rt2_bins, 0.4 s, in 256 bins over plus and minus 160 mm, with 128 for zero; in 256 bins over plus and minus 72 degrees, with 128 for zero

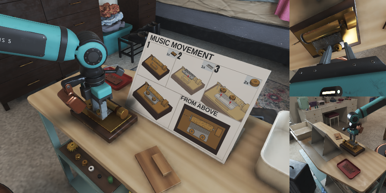R 664 -162 837, 0 0 -100, 3 -100 0, 40. Camera 443 -643 1304, 52 59 -62, 75 -66 1

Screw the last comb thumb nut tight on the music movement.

0 128 129 139 128 128 128 163
